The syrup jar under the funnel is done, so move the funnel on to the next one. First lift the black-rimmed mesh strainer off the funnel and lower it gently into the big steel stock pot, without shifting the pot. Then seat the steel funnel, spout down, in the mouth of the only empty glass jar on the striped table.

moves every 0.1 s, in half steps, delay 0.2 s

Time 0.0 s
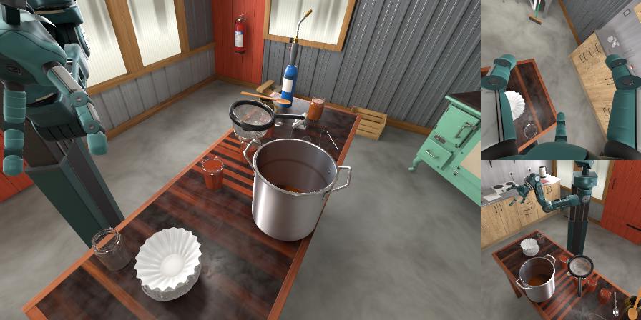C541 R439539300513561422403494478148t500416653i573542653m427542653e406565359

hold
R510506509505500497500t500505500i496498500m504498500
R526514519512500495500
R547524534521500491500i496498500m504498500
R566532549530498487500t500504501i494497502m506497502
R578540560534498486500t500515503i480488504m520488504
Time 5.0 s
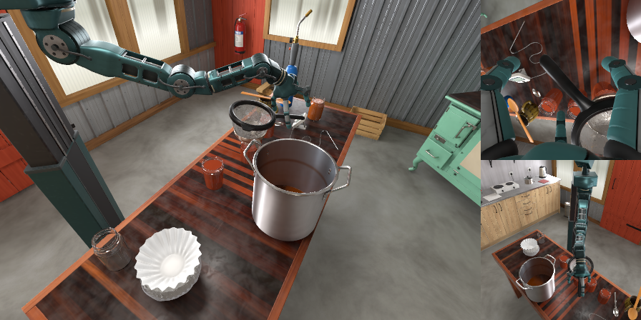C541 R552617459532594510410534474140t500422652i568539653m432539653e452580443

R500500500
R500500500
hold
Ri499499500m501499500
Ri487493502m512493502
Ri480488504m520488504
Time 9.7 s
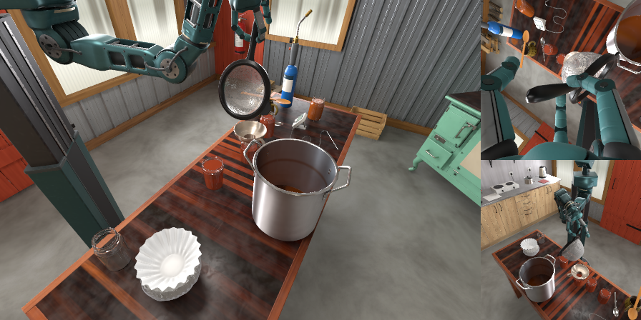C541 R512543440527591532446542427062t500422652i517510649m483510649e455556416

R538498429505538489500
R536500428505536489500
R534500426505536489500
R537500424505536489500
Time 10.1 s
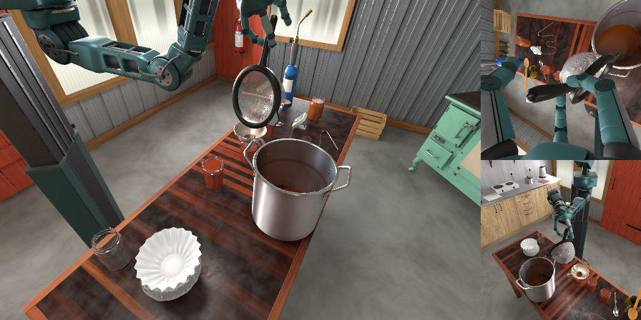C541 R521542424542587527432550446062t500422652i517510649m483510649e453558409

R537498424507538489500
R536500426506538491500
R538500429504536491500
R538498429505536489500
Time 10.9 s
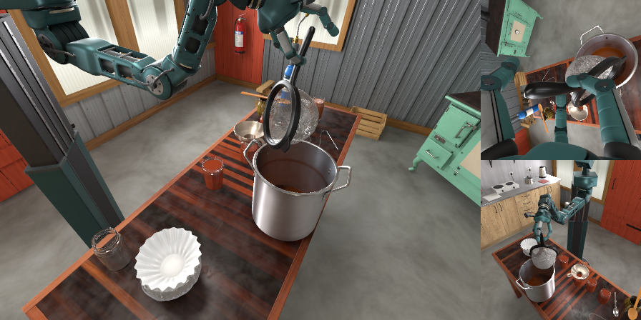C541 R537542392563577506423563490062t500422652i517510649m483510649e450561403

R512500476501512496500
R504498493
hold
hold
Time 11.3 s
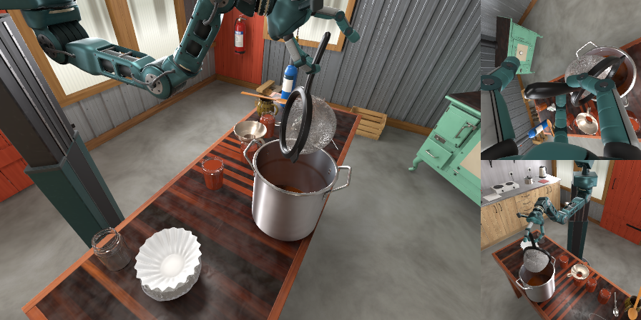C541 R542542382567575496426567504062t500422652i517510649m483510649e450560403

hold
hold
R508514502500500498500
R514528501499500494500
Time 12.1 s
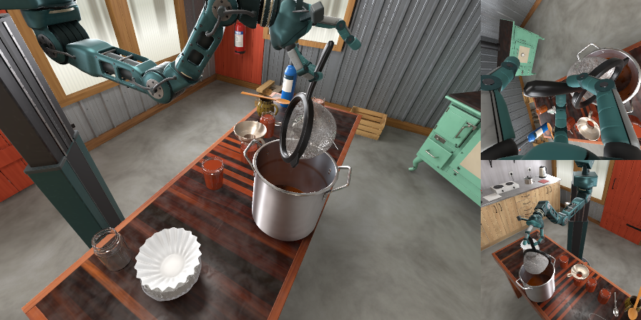C541 R545547382569573496428569504062t500422652i517510649m483510649e450565403

R500602500
R500608500
R498612501
R498612501
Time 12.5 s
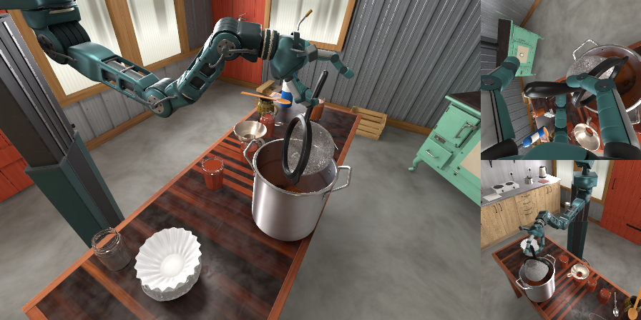C541 R546565382570572496428570504062t500422652i517510649m483510649e446578405

R500612502
R500608500
R500594500
R498578500
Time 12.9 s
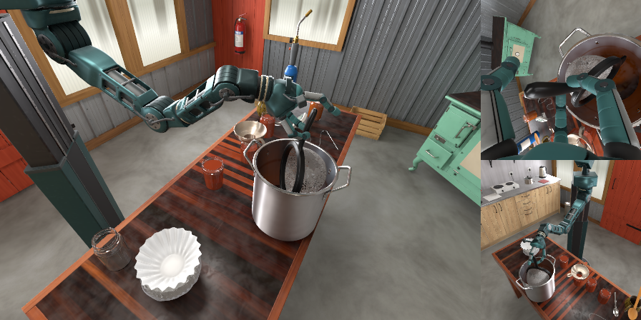C541 R546588382570572496428570504062t500422652i517510649m483510649e440592408

R500562500
R502554500
R508542500
R516532500
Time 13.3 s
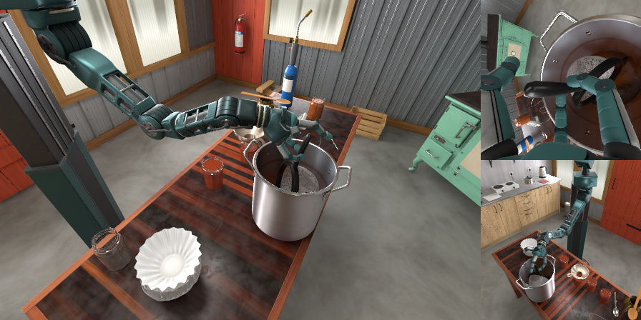C541 R546606382570572496428570504062t500422652i517510649m483510649e436599410

R525520500
R531512499
R533512500
R533514498
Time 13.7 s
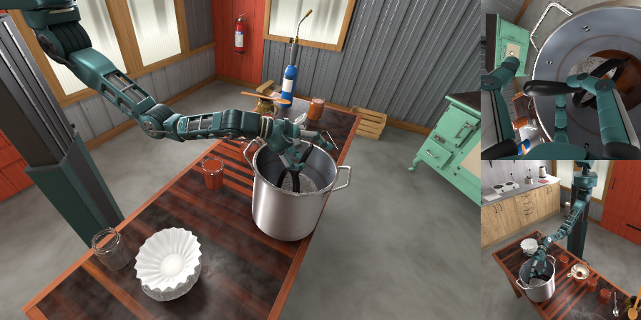C541 R549613382570571496429570504062t500422652i517510649m483510649e437598410

R532516497
R527514498
R516510500
hold
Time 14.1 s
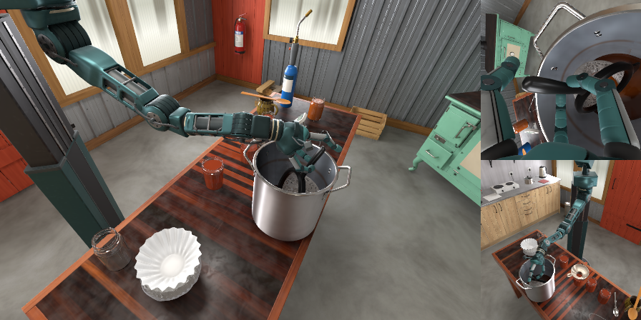C541 R556615382570572496429570504062t500422652i517510649m483510649e442589409

hold
hold
Ri509505498m491505498
Ri508505498m492505498
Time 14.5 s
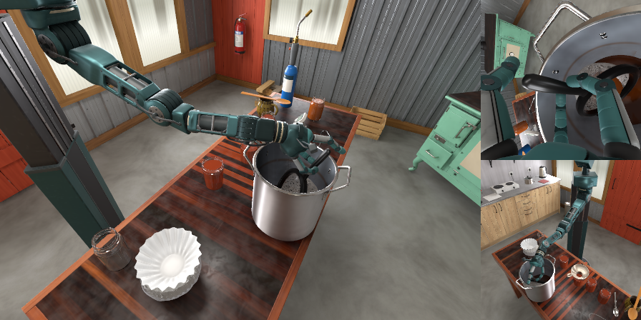C541 R558616382569572496428570504062t500422652i517510649m483510649e444586409

Ri508505498m492505498
Ri511506500m489506500
R500498500i511506503m490506503
Ri507504504m493504504
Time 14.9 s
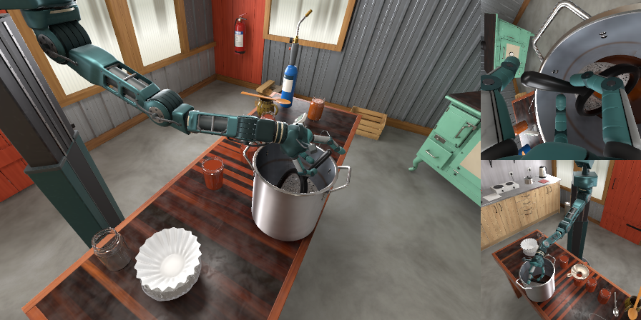C541 R559617382569572496428570504072t500422652i523513647m476514647e444586409

Ri503502504
Rm500500502
Ri499500502
hold
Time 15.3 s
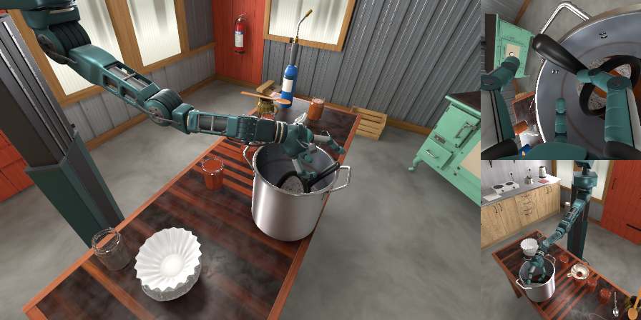C541 R558617382570572496428570504086t500422652i533519650m467519651e444586409

hold
hold
R500478502i500500499
R497454503
R487430511500496502500
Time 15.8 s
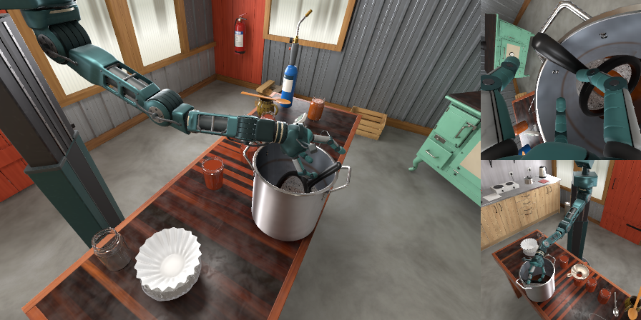C541 R558616382570572496428570504085t500422652i532518652m468519652e444586409

R474418521499494506500i500500501
R456422539498490510500i500500501m500500501
R439440555497484512500
R426468569497480514500
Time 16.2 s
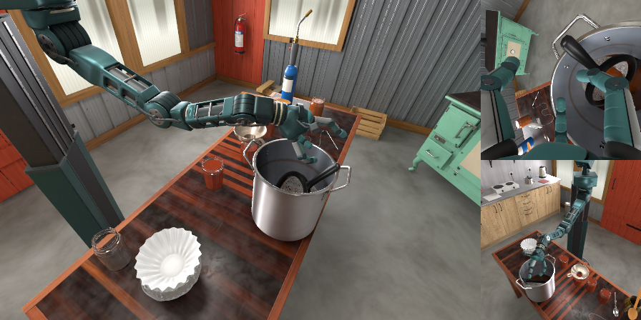C541 R555601385568573497427568501086t500422652i532519652m468519652e443588409

R420488575495478513500
R420502577495478513500
R420506577497476514500
R420510577497474514500
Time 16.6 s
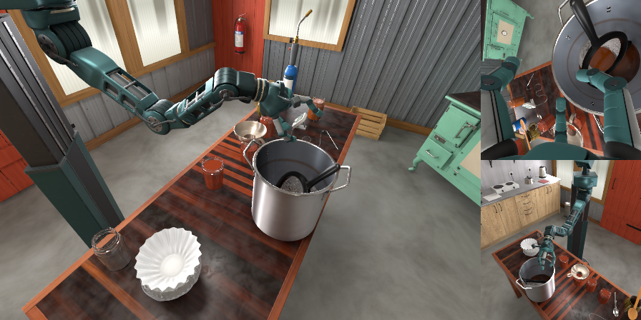C541 R539595399561579503422561489086t500422652i532518652m467519652e439596413

R420512575497474514500
R422522576497474512500
R424532576497472512500
R427546571497470512500
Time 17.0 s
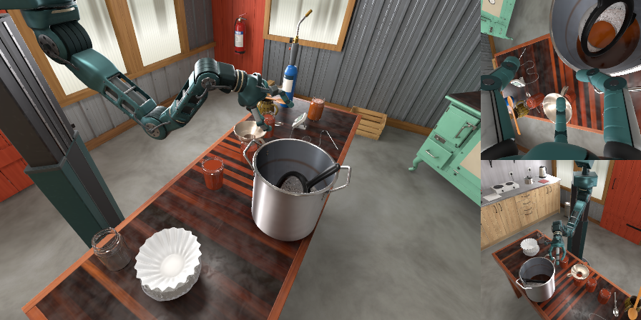C541 R522597415553584511420554474085t500422652i532518652m468519652e434605417

R433556566500472510500
R438570561500472510500
R444578554500472510500
R452580546502474509500
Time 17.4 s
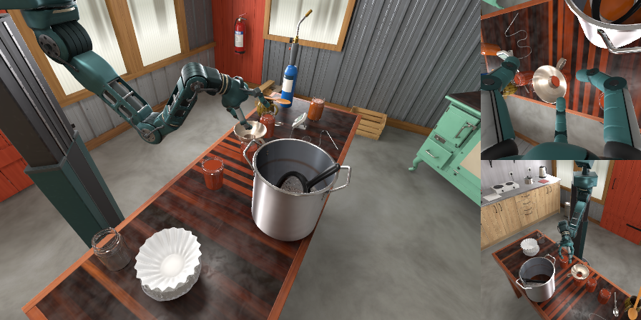C541 R507607430544588519423548458085t500422652i532518652m468519652e426613422

R460574540502478507500
R470558530501484504500
R479540520501488502500
R489520510501494502500
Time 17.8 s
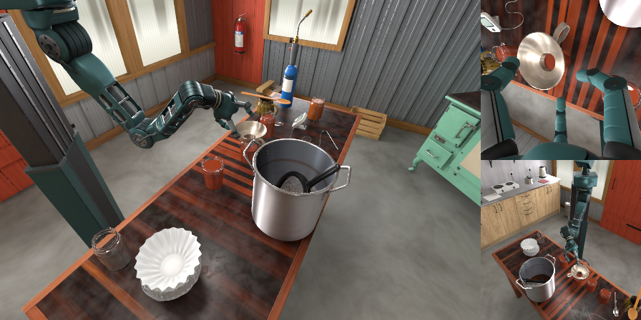C541 R496624439535590526429544445085t500422652i532518652m468519652e416621426

hold
hold
hold
R505512503
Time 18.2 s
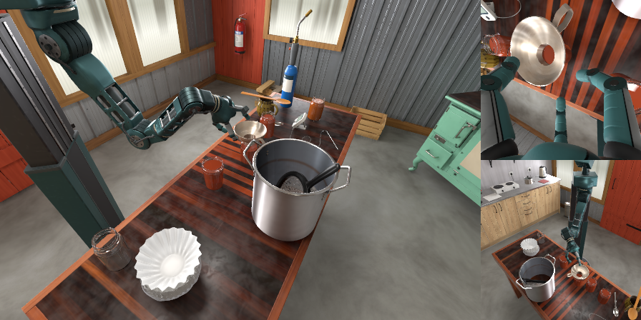C541 R494627441533590527430543442085t500422652i532518652m468519652e412623427

R511524507
R514534510
R516536510
R512534509
